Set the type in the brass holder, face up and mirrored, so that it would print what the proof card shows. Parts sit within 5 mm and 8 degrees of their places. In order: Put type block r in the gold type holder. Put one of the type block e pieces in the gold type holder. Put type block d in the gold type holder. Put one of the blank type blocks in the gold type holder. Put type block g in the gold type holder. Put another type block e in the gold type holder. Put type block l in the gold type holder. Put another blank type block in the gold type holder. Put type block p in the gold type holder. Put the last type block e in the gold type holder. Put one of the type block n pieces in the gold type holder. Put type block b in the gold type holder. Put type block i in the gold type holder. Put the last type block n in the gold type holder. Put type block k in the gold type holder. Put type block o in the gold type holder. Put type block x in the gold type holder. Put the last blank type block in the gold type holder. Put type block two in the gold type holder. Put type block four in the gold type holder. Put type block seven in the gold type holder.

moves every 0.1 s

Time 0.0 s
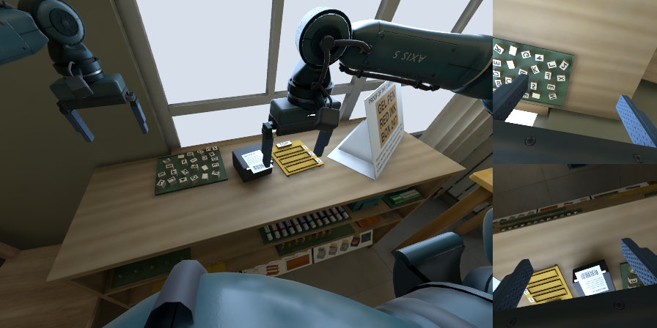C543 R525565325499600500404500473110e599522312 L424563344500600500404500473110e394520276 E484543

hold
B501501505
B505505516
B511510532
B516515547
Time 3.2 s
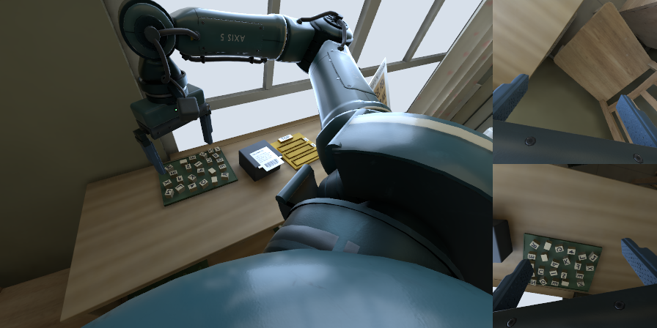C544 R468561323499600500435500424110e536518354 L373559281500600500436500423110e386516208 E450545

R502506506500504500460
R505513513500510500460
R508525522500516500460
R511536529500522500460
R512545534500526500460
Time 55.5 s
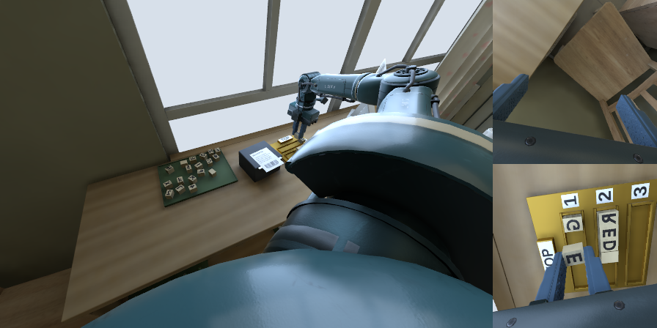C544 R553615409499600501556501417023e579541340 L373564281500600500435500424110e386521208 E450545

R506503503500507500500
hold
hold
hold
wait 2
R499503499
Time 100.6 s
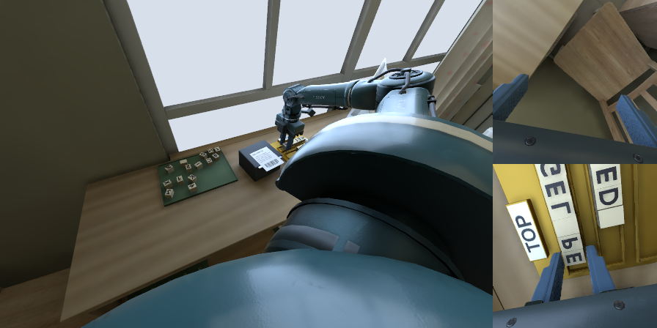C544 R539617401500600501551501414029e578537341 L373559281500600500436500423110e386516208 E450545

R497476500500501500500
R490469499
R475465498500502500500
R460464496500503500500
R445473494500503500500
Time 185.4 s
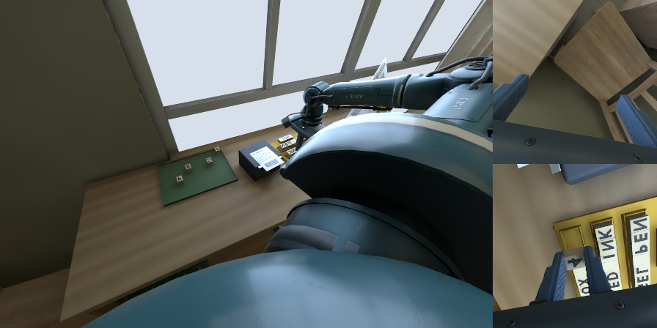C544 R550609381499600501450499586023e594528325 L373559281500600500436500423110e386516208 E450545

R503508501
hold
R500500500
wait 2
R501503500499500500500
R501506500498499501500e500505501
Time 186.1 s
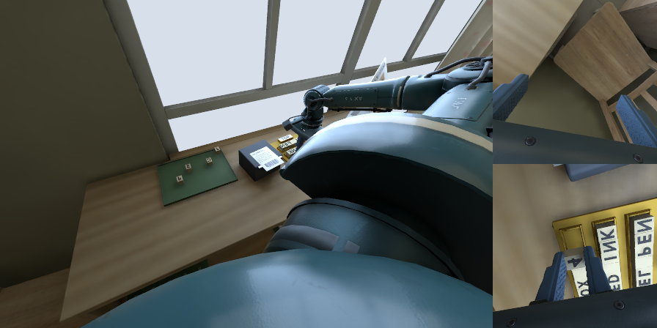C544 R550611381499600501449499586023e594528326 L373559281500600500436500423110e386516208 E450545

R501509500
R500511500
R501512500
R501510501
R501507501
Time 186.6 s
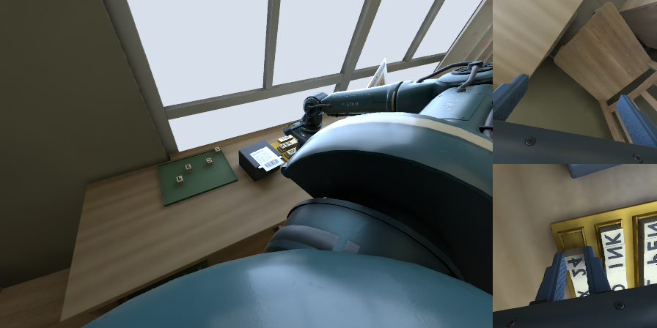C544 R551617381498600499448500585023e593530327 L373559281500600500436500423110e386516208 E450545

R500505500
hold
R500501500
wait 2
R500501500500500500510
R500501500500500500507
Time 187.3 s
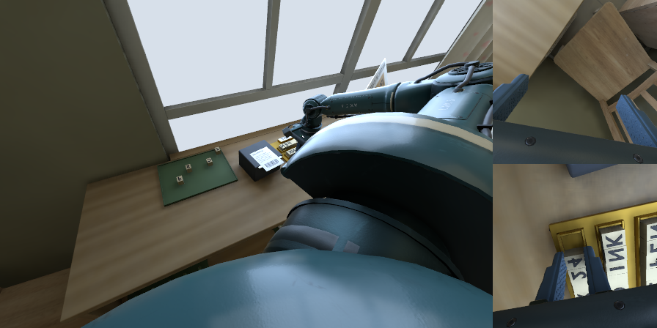C544 R551618381498600499448499585024e593530327 L373559281500600500436500423110e386516208 E450545

hold
hold
R500496500
R500490500
R497482501
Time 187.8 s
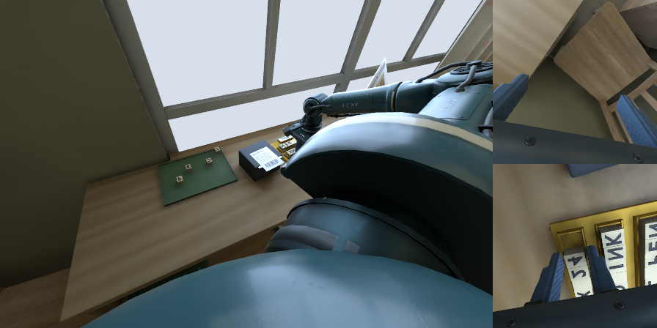C544 R551617381498600499448500585030e593530327 L373559281500600500436500423110e386516208 E450545

R492475501500501500500
R482471503500502500500
R470468506
R456468508500502500500
R447472510500502499500
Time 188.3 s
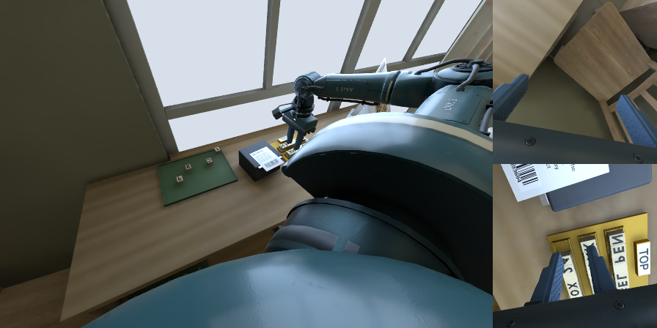C544 R541603383498600500450499586030e591531330 L373559281500600500436500423110e386516208 E450545

R442478511500502499500
R439484511500502500500
R437492511500502500500
R437500511500502500500
R438509511501502500500e449512526
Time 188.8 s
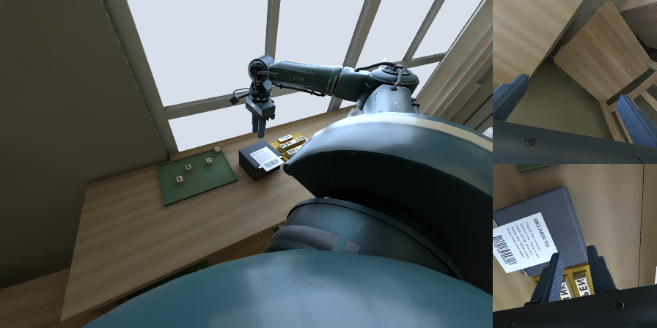C544 R509594388499600499453500588030e569538347 L373559281500600500436500423110e386516208 E450545

R440518511501502500500e448511521
R444526510501502500500e449511516
R451532509501502500500
R459531508501502500500
R468528506
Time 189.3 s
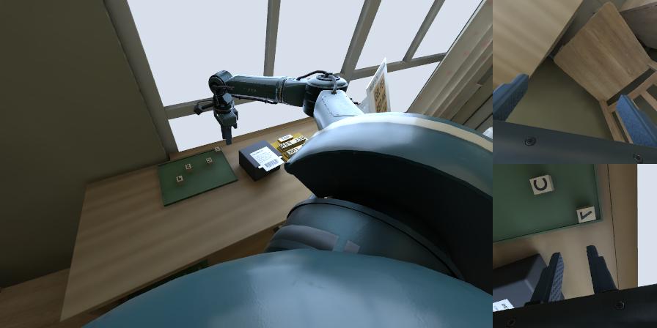C544 R480605393499600499457500590030e542544355 L373559281500600500436500423110e386516208 E450545

R476521504500501501500
R483514503
R490507502
R496503501501500500500
R500501501
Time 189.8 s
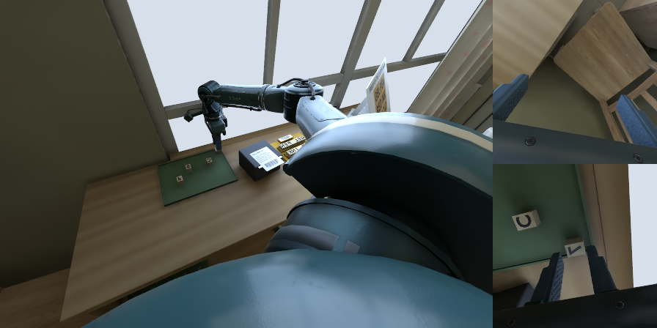C544 R469613395499600500458500591030e533548355 L373559281500600500436500423110e386516208 E450545

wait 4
R501500501
hold
hold
hold
R499504500
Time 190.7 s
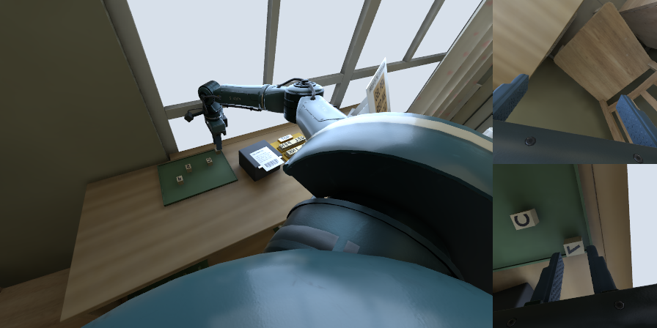C544 R470613395499600500458500591030e533548355 L373559281500600500436500423110e386516208 E450545

R499507500
R499510500
R500511500
R500510499
R500506500
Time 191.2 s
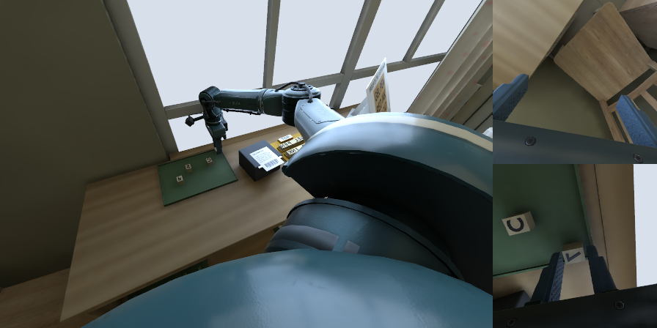C544 R469618395499600500458500591030e532550354 L373559281500600500436500423110e386516208 E450545

hold
hold
R500500500500500500470
hold
hold
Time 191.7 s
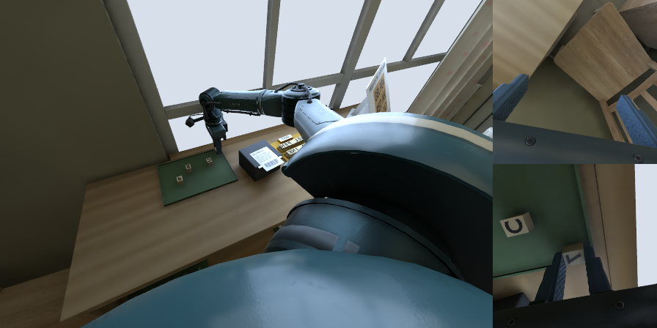C544 R469619395499600500458499591023e532550354 L373559281500600500436500423110e386516208 E450545

hold
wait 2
R500495500
R500490500
R500485500
R501481500500502500500
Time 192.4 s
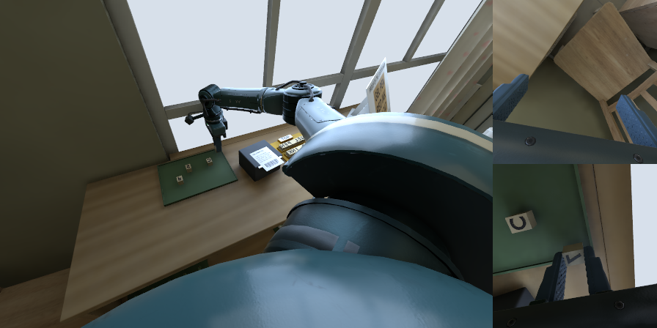C544 R469615395499600500458499591023e533549354 L373559281500600500436500423110e386516208 E450545

R507477499500512500500
R515474497500524500500
R528471494500537500500
R539469491500546499500
R549469489500553499500
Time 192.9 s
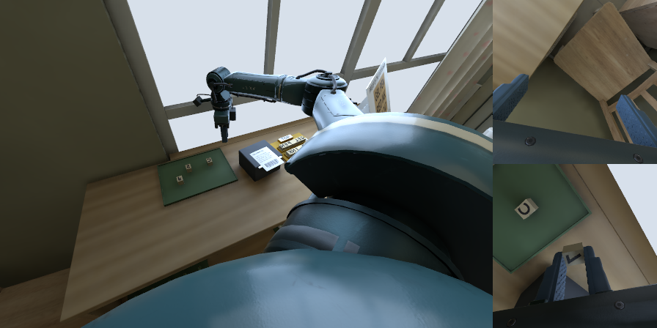C544 R478603393499600501498499600023e546543354 L373559281500600500436500423110e386516208 E450545

R555472488500557500500
R560477487499559500500
R562483486499559500500
R563489486499559500500
R563496486499560499500
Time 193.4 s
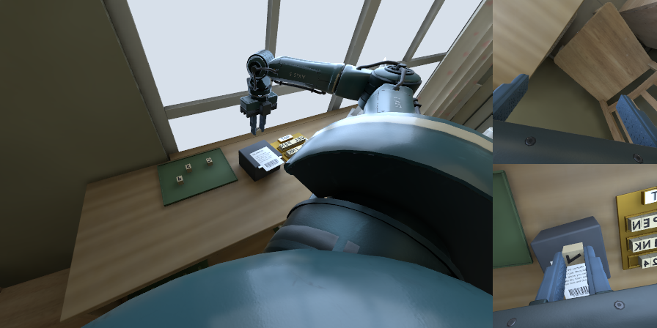C544 R509590387499600501586500551023e575536343 L373559281500600500436500423110e386516208 E450545

R563506486499560499500
R560515486500558500500e540490465
R553525488500555500500
R543531490500551500500
R530534493500543500500
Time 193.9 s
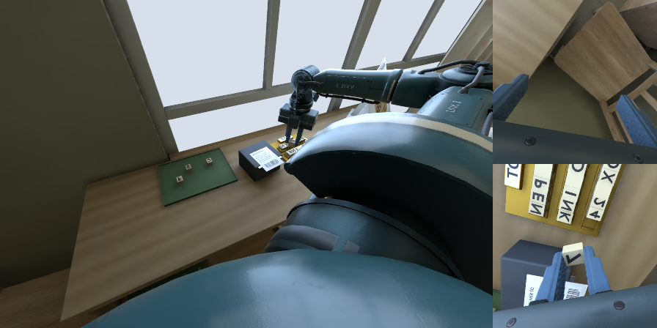C544 R541600380500600500582500443023e593531327 L373559281500600500436500423110e386516208 E450545

R519531496500535500500
R510524498500525500500
R504517499500516500500
R501509500500508500500
hold
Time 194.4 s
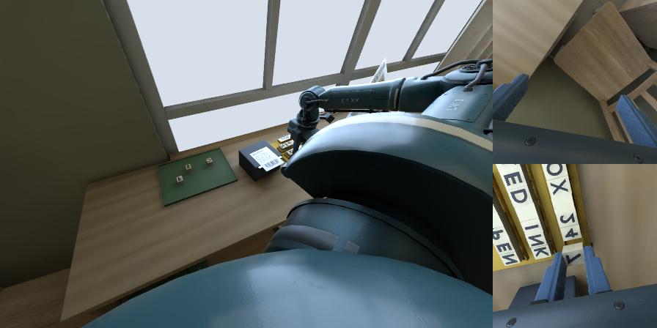C544 R547611379499600500551500414023e594529326 L373559281500600500436500423110e386516208 E450545

hold
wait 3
R499499499
hold
hold
hold
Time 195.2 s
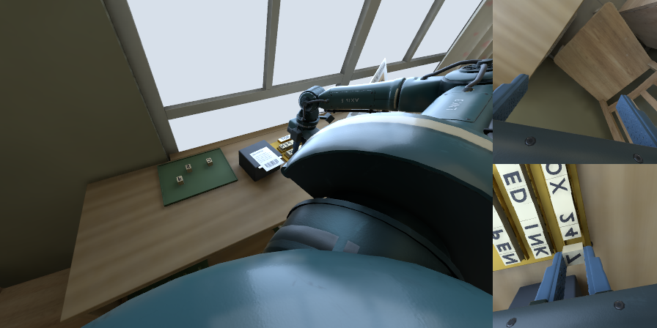C544 R547611379499600500551500414023e594529326 L373559281500600500436500423110e386516208 E450545

R500504500501500499500
R500507500
R500510500
R501511501
R502511501
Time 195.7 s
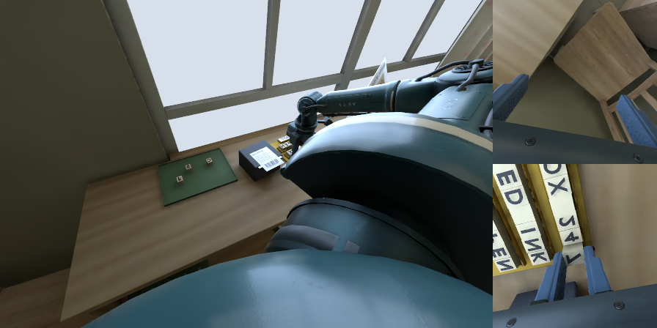C544 R547615379500600501551501414023e593530327 L373559281500600500436500423110e386516208 E450545

R502510501
R501508501
R500505500
hold
R500501500
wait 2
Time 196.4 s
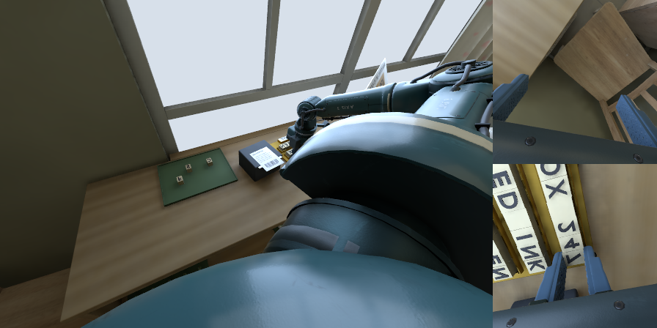C544 R547618379500600501551501414023e592530328 L373559281500600500436500423110e386516208 E450545

R500500500500500500510
R500500500500500500509
hold
hold
R500499500
R500494500
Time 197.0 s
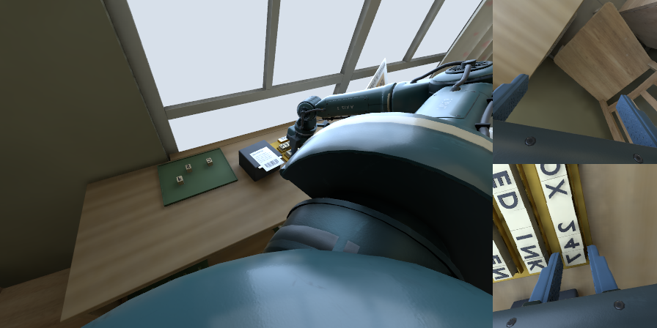C544 R547618379500600501551501414032e592530328 L373559281500600500436500423110e386516208 E450545

R501487500
R504481501500503500500
R507476503500506500540e507500491
R513467507500511499540e509500488
R519458510500516499540
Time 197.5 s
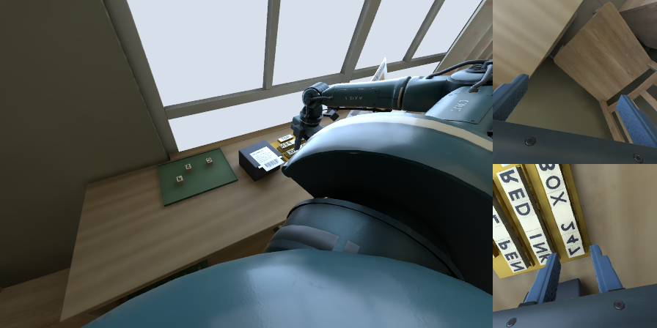C544 R550607380501600501543501410042e595529324 L373559281500600500436500423110e386516208 E450545

R524451511500520500537
R526449512500521500500
R525454511500520500500
R521462510500517499500
R515474507500513499500e500501500
